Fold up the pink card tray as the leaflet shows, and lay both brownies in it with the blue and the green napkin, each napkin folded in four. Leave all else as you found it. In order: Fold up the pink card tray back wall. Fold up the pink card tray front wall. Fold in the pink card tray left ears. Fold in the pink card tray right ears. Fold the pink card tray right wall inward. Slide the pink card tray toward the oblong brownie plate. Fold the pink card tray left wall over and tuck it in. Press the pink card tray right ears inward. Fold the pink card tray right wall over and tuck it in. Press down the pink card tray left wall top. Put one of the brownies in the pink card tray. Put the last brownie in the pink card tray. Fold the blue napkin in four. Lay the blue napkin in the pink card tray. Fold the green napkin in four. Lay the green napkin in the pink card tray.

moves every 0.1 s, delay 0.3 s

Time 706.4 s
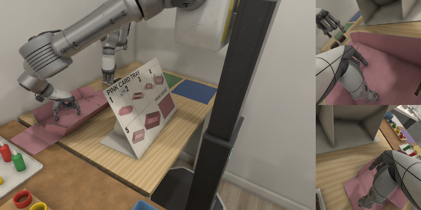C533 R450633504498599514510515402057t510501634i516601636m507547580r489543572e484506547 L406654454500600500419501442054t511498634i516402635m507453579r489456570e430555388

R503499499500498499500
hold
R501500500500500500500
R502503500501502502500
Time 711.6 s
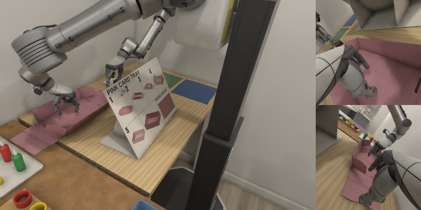C533 R451636510486597480445476420045t512509635i516593637m507547579r489544570e526540581 L407646453497600499412497453029t513482634i517420635m507453577r489456568e429551385

R502502500497499502500t500504500i500496500 L515494494500514503500t500500499i500498500r500500501e499495496
R503502500497499502500t500499500i500501500 L517500492500514504500t501489498i501510498m500500498r500500498
R503502500497499502500t500501498i500499498 L518500492500514504500t501498497i500503497m499500500r501500500
R503501500497499502500t500504500i500495500 L518500492500515504500t500499498i500500499m500501500
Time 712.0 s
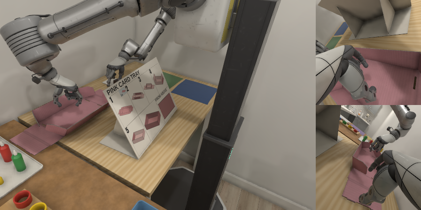C533 R451637510484596475447471420047t512508634i516595636m507547580r489544571e528543581 L410637452491600498405491470037t513486628i517413629m507453580r489456571e425544382

R503502500497499502500t501513499i501486499m500500497r500500497 L518500491500515505500t500495498i500504499m500500498r500500498
R503502500497499502500t500501498i500499498m500500501r500500501 L518500492500515505500t500502498i500500497m501500500r499500500
R502502500497499502500t499504499i500497499m500499500r500500499 L518500492500514504500t500501499i500499499m500500501
R502502500497499502500t499493499i499507499m500500502r500500502 L517500492500514504500t500495499i501505498m500500499r500500499
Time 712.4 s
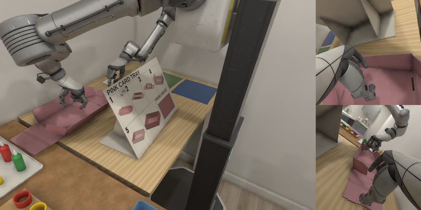C533 R452637510482594471450466421042t512511634i516591635m507547580r489544571e531546581 L416638448485599501402485491031t514482626i517416628m506453580r490457571e426543379

R503502500497499501500t500498496i500501496r500500501 L517500492500515504500t500500498i499500498m500500501r500500501
R503502501498499501500t500503499i501496499m500500499r499500500 L517500492500515505500t500500499i500499499
R502501500497499502500t500499499i500501499m500500501r499500500 L518501492500515505500t500498499i500502499m500500501r500500501
R502502500497499502500t500501497i499500497m500500501r500500501 L517500492501514504500t500497499i500503499
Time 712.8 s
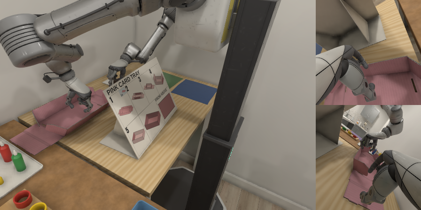C533 R452638510480592467452461421037t513514632i516588634m507547580r489544570e532549580 L422638445480598505403479509028t514480625i517419626m507453579r489457570e426542375

R503502500497499502500t500504499i500497499m500500499r501500499 L517500491500514504500t500502498i500498499
R503502500497500502500t500499499i500501499m500500499r501500500 L517500491500515505500t500500499i500499500
R503502500497500502500t500501497i500499497m499500500 L516502493500514505500t500498500i500501500
R503502501497499502500t500503498i500499500m500500501 L508506497500508503500t500497500
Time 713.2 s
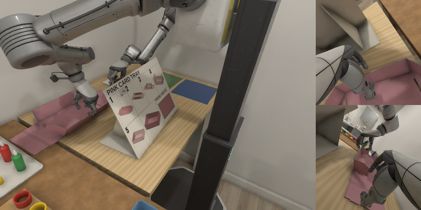C533 R453639510479590463454457422037t513514629i516588630m507547581r489543572e533551580 L430638442474596511409472532023t515477623i517422624m507453580r489457571e427542373

R502502501497499502500t500510498i501490498m500500497r500500497 L499512501500503501500t500499500
R502502500497499502500t500500498i500499497m501500500r499500500 L494515504t500499500i500501500
R502502500498499502500t500499496i499500495m500500501r500500501 L492515504t500499500i500501500
R503502500498499502500t500498496i499502496r500500502 L493515504t500497499i500503499
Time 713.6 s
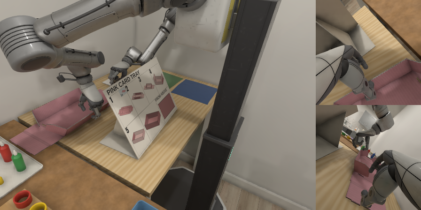C533 R454640510476588458456452424033t514517627i516585629m506547580r490543571e535553579 L434640440471594516417467545023t515477622i517422624m507453580r489457571e428543371

R503501500497499502500t499500501i500499500e502508495 L494514504t500499500i500501500
Rt500508500i501491498m500500498r500500498 L497508502
Rt500501499i500500499m500500501r499500500
Rt500505498i500496498m500500499r500500499
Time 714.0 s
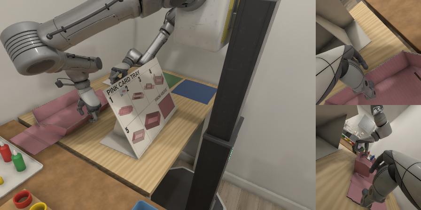C533 R454641510475586455458448425030t514518623i516583624m507547580r489543571e536556578 L431647442472595516417468546020t516475622i517424623m507453580r489457571e429546375

Rt500497499i500504501m500500501r500500501 L501499500
Ri500503501 Lt500498500i500502500
Lt501495500i501505500
Lt501495500
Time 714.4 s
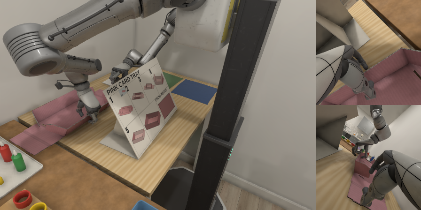C533 R454641510474585454459447426024t515522623i517578623m507547579r489543571e537557577 L430649442471595516417467546021t515475622i517424624m507453580r489457571e429547376

Lt501495500i501505500
Lt501495500i500505500
Lt501495500i500505500
Lt501495500i500505500
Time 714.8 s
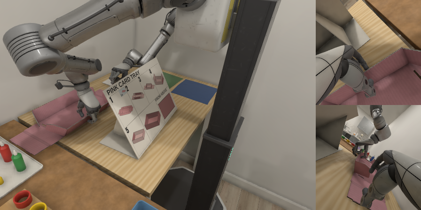C533 R454641510474585454459447426029t515520622i517582624m507547580r489543571e537557577 L430649442471595516417467546014t516470622i518428624m507453580r489457571e429547376

Lt501495500i501505500
Lt501495500i501505500
Lt501495500i501505500
Lt501495500i500505500
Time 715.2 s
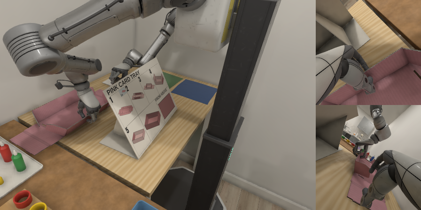C533 R454641510474585454459447426029t515520622i517582624m507547580r489543571e537557577 L430649442471595516417467546004t517464622i518434624m507453580r489457571e429547376

Lt501495500i500505500
Lt501495500i501505500
Lt500498499i500502498
Lt500495497i501506496m500500498r500500498
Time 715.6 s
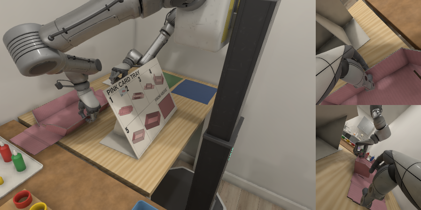C533 R454641510474585454459447426029t515520622i517582624m507547580r489543571e537557577 L430649442471595516417467546000t518458622i519440624m507453580r489457571e429547376

Lt501491495i502509494m500500496r500500497
Lt501491496i502509495r500500497
Lt501491497m500500497r500500497
Lt501491497m500500497r500500497
L501499499t501491497m500500497r500500497
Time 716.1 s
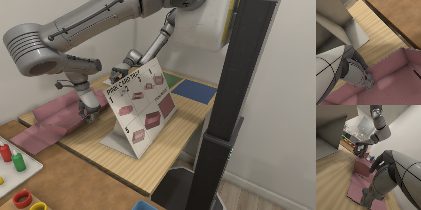C533 R454641510474585454459447426029t515520622i517582624m507547580r489543571e537557577 L430649442471595516417467545000t518457622i520441623m507453578r489457569e429547376

Lt501491497m500500497r500499497
L502499499t501491497m500500497r500499497
hold
Lt501491496m500500497r500499498
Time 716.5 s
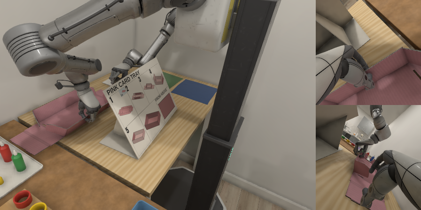C533 R454641510474585454459447426029t515520622i517582624m507547580r489543571e537557577 L430649442471594516417467545000t519456622i520441623m507453573r489456565e429547376

hold
R501500500499502498500 L500498500499500499500
R502501501497507494500 L500495501499500498500t501491497m500498499r500499499
R502501502495511491500 L499491501498500497500
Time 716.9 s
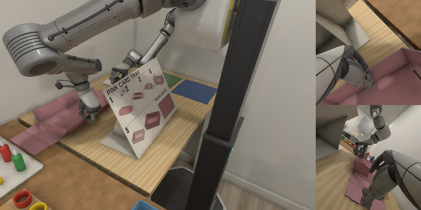C533 R454641510474585454459447426029t515520622i517582624m507547580r489543571e537557577 L430649442471594516417467545000t519456622i520441623m507453569r489455562e429547376

R502501502495513491500 L498488501497500496500
R502501501495513491500 L497487502497500495500
R502501502495513491500 L497488502497500494500
R502501502495512490500 L497488503497500495500
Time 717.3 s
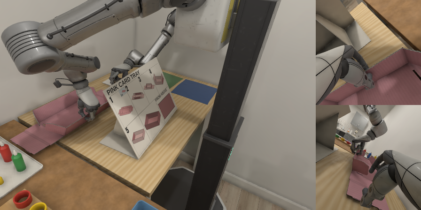C533 R454642511477585452446448434029t515519622i517582624m507547580r489543571e539558577 L429646442474596514416471546000t519456622i520441623m507451568r489454561e428546376

R502501502495512490500 L497488503497500495500
R502501502495513491500 L497488503497500495500
R503501502495513491500 L496488502497500495500
R503501502495512491500 L496489502497500495500
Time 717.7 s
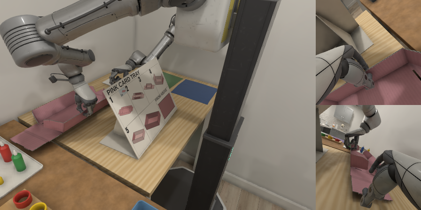C533 R455643511480584450428453449029t515519622i517582624m507547580r489543571e544561578 L428642443481598510414479547000t519456622i520441623m507451568r489454561e426543379

R502501502495512491500 L497490503498500496500
R501501502495513491500 L498493502499500497500
R502502502495513490500 Le497497507
R502502501495512491500 L501498500
